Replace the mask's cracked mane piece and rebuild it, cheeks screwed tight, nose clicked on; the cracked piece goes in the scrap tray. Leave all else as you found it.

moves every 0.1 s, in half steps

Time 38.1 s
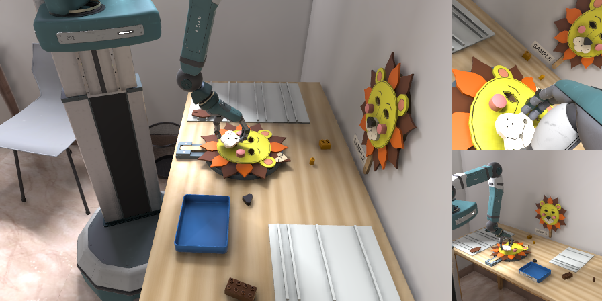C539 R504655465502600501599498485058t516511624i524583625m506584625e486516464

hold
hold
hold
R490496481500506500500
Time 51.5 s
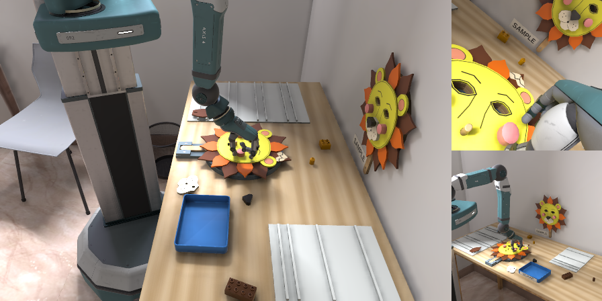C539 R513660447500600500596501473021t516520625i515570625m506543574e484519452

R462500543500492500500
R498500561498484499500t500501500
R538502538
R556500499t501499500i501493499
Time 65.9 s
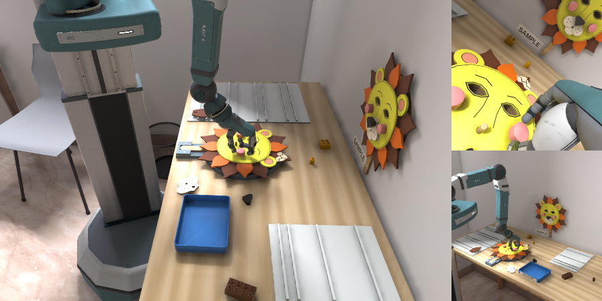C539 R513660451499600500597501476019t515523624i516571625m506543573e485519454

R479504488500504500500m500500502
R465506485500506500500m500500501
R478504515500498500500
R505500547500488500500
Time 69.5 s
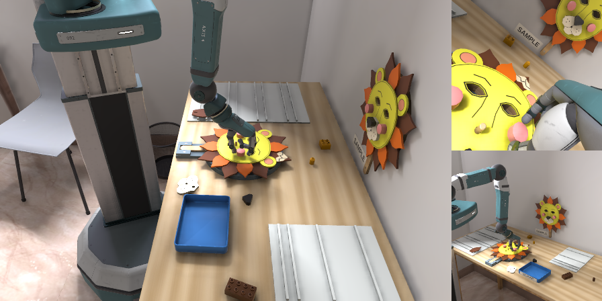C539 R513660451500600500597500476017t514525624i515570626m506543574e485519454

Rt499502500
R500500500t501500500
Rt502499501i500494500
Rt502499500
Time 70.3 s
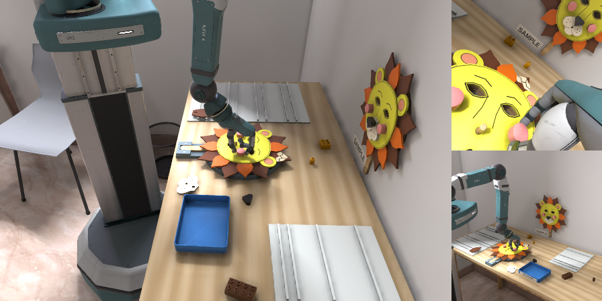C539 R513659451500600500597500476014t515523624i515562626m506543574e485519454

R497498501t500506499i500495498m500500499
Rt501510498i502491497m500500497
R498496499t501511498i502489497
R500496500m500500497
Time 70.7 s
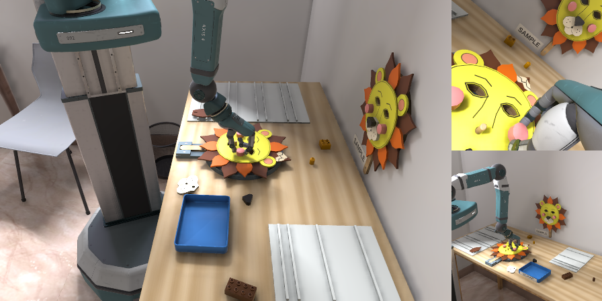C539 R513659451499600500597501476012t515525624i516562625m507543571e485518454

R500496500i501489497m500500497
Rm500500497
Rt501511498m500500497
hold
Rm500500497
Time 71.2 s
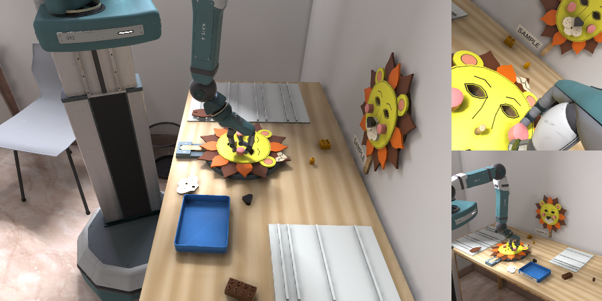C539 R513659451500600500597501476012t515526624i515561625m507544568e485518454

hold
R500498500
R500494500m500500497
R500492500
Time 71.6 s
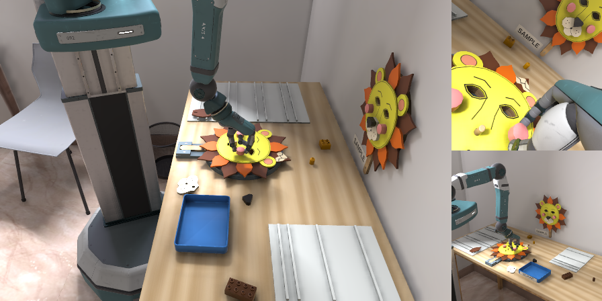C539 R513658452499600500597501476012t515526624i515561625m507544564e485518454

R500490500
R500488500m500501499
R499484497
R504480484500504500500
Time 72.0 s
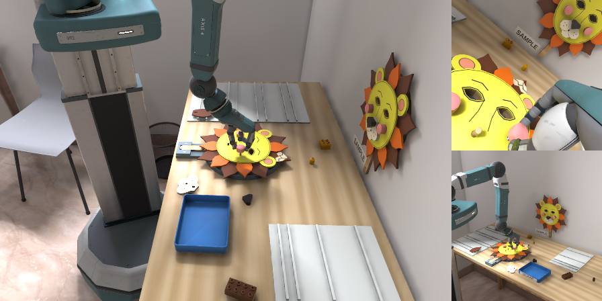C539 R513656451499600500597501476012t515526624i515561625m507545563e484515455

R510478467500508500500
R518484441500512500500
R521494422500516500500
R523498407500520500500
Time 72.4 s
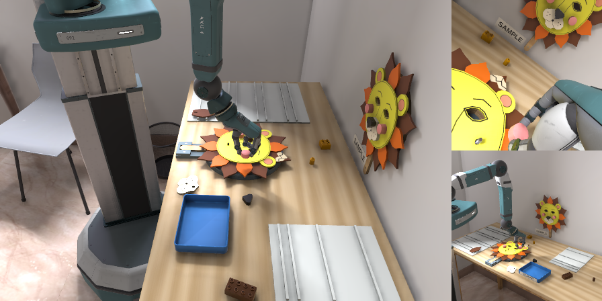C539 R517653439500600500594501466012t515526624i515561625m507545563e482512448

R519500398500520500500
R512500394498520499500
R508500394498520499500
R503500394500520500500
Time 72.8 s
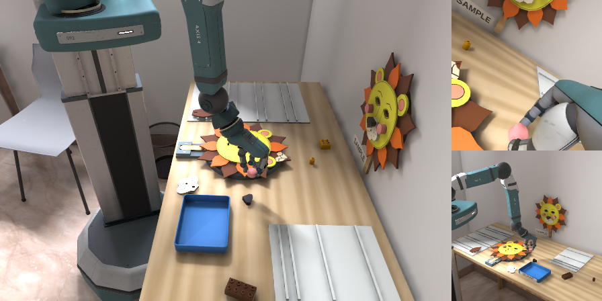C539 R520653418500600500588500453012t515526624i515561626m507545563e477514437

R500500394500520500500
R494502393498518499500
R491508398498518499500
R489532418500514500500
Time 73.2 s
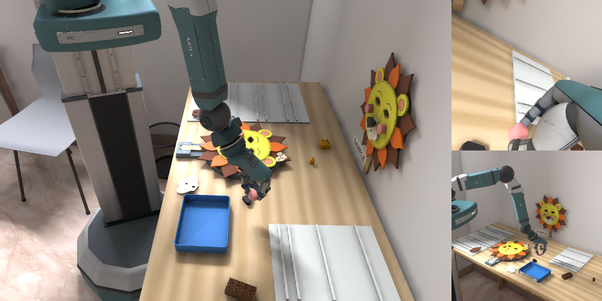C539 R519655397500600500581500442012t515526624i515561626m507545563e472517427

R490554441500510500500
R492562470
R495556488
R498544496
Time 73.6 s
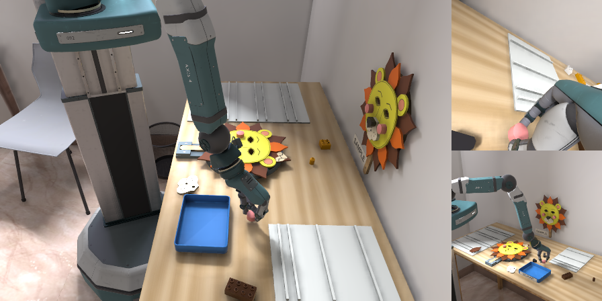C539 R518667391499600500579501439012t515526624i515561626m507545563e471529423

R498530499
R500514500
hold
R500502500500500500500
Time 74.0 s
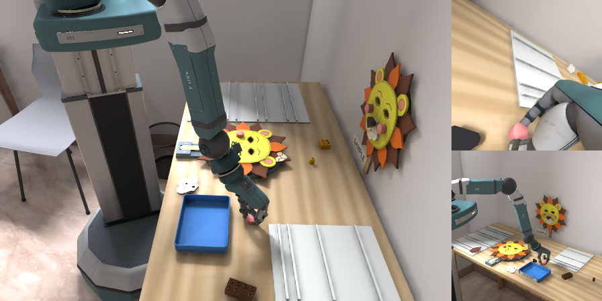C539 R518669391500600500579500439012t515526624i515561625m507545563e471533423

hold
Rt500508498i501493498
Rt500503499i500498499
Rt500499500i500501500
Rt500497500i500503500
Rt500495500i500505500
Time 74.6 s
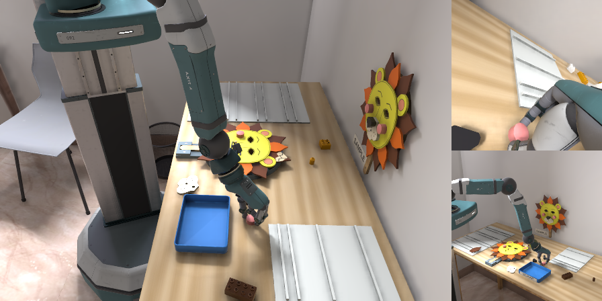C539 R518669391500600500579500439015t515523624i515562625m507545563e471533423

Rt500491500i500515500m500499505
R500500500t500494500i499516500m500499504
Rt500499500i500515500m500498508
Rt500502500m499500506
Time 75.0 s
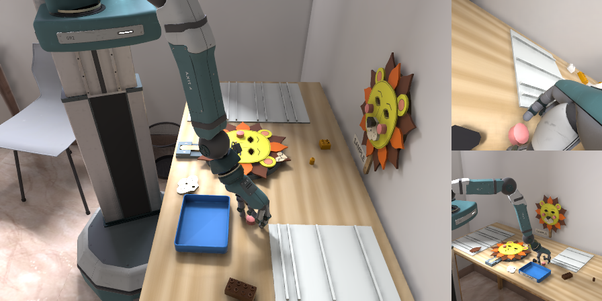C539 R518670391500600500579500439029t515517624i515578625m507543568e471533423

Rm499500506
Ri500501500
Ri500496500m500500502
Rt501519496i501482498m501500500
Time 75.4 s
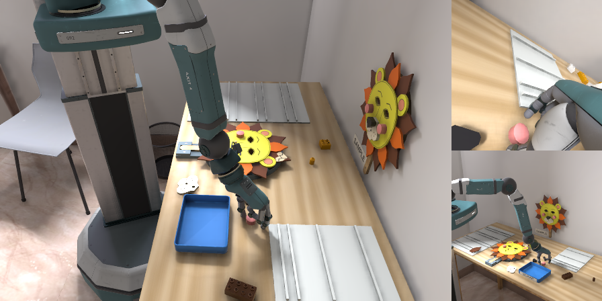C539 R518670391500600500579500439028t515519624i515580625m506543574e471533423

Rt504539486i504462489m500500497
R498498499t506550475i507451476m500500497
R500488500t499486503i499508502m500500502
R500476500t499482503i499510502m500500502
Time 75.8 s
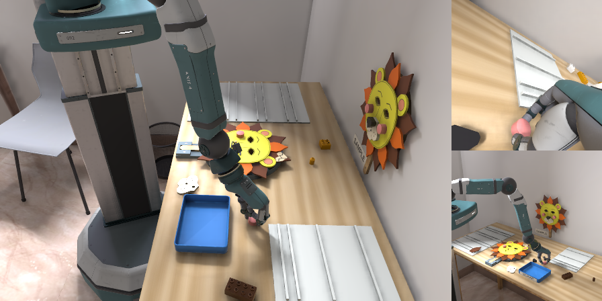C539 R518669391500600500579500439006t516533622i516566624m506543571e471532423

R500466500t499480503i498512502m500500502
R500462500t500489501i499506501m500500501
R500474500t500499500i500500499
Rt500504500i500497500
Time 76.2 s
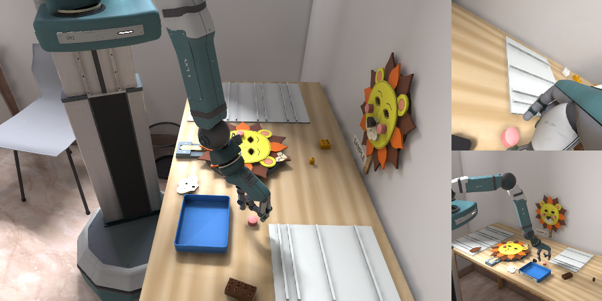C539 R518662391500600500579500439029t515515625i515576626m506543574e471526423

Ri500498500
R500500500i500499500
R499494502t500505500i500495500
R499474502t501514497i502485497m500501499
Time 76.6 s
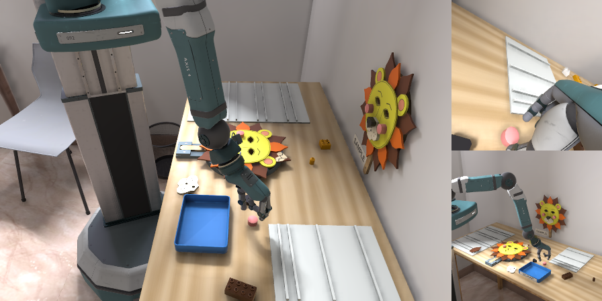C539 R518662391500600500579500439024t515520625i515574626m506543574e471526423

R502454508500498500500t500504500i500497500m500501500
R510454538500492500500t501519495i502482495m500500499
R518468570500486500500t499496501i499505501m500500501
R521486593500482500500
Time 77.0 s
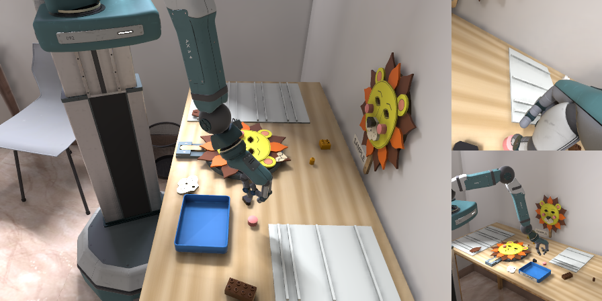C539 R520654398500600500582500443003t516534622i516560623m506543573e472517427

R522496602500480500500
R517500607500480500500
R513500611502480501500
R508500611500478500500
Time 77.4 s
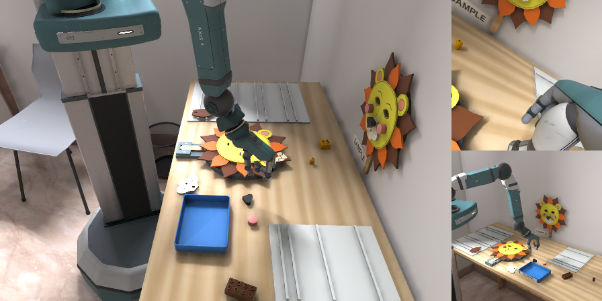C539 R523653420500600500590500456018t515524624i515570625m506544574e478515438

R504500610500478500500
R498500612500478500500
R494498612502478501500
R489500611500478500500
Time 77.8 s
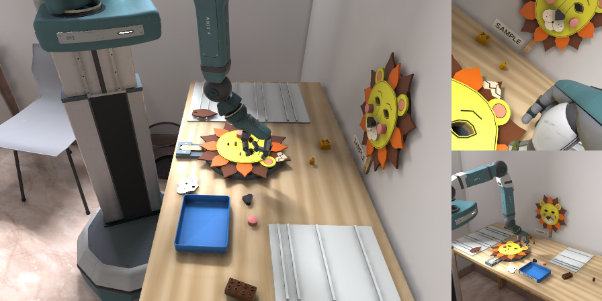C539 R523653442500600500596500471018t515524624i515570625m506544574e482513450

R483500610500476500500
R477500609500476500500
R475498605500478500500
R471500596502480501500
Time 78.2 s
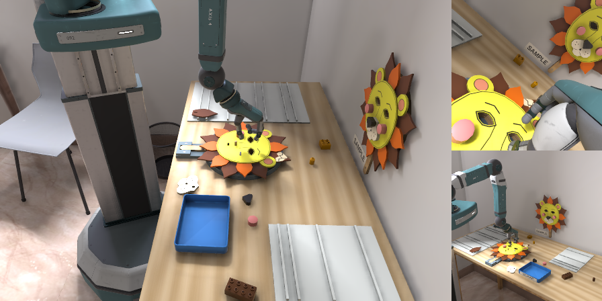C539 R518653463500600499599500488018t515524624i515570625m506544574e485512464

R472502581502482501500
R478508559500486500500
R484512539501490498500
R493510521
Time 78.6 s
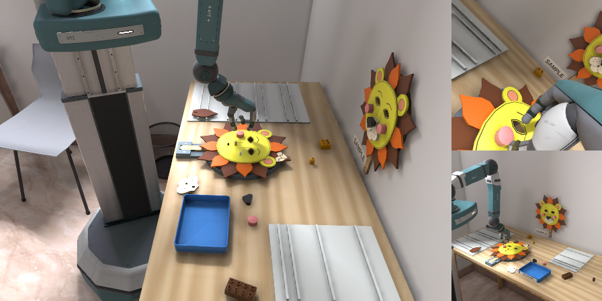C539 R513654476500600500600500498018t515524624i515570625m506544574e486513473

hold
R501500503
hold
R499502502
R497512501
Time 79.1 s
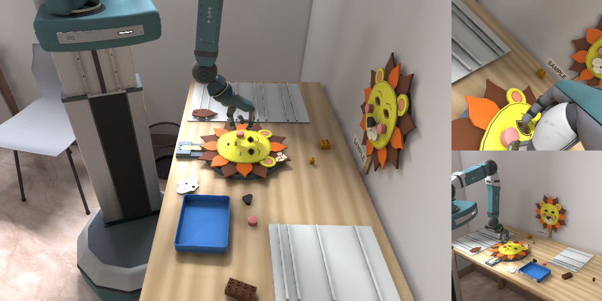C539 R513655477500600500600500499018t515524624i515570625m506544574e486514474

R496524502
R497526501
R499522502
R500512500
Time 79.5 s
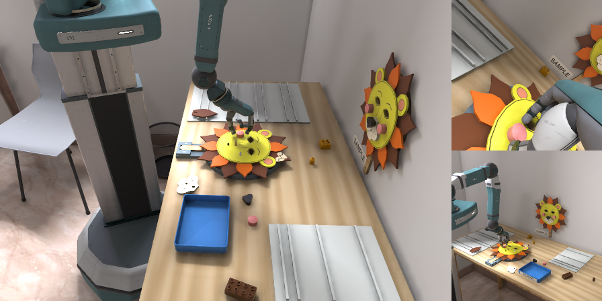C539 R513660477500600500600500499018t515524624i515570625m506544574e487519474

hold
R500500500
hold
R497500498
R482500483500504500500
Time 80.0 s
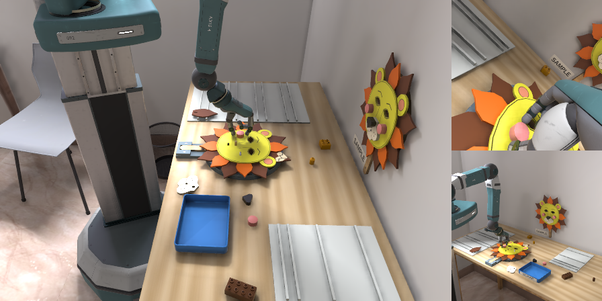C539 R512660477500600500600500499018t515524624i515570625m506544574e487520474

R470500476500506500500
R476500509500496500500
R494500547499486502500
R527500545i501494499
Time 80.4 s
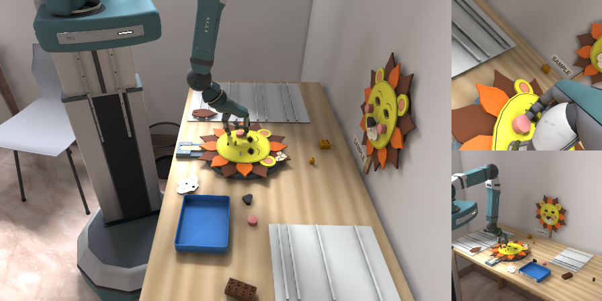C539 R509660479500600500600500501022t515524624i514577626m506544574e487520475

R554498515500498500500i502491499
R546498468501508498500
R515500442500514500500i500499500
R473498455500512500500i499501500
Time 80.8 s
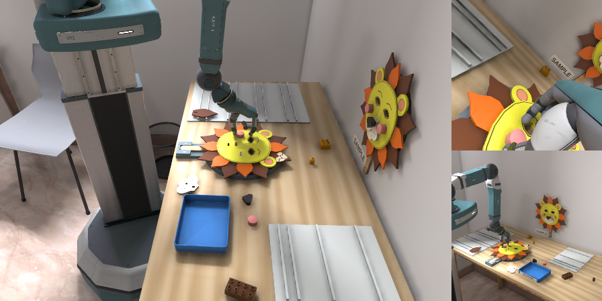C539 R516660475499600500600501497025t518517625i516569625m506544574e487520472

R447498488500504500500t496508499
R453500533500492500500
R485500558498484499500t500501500
R527502545
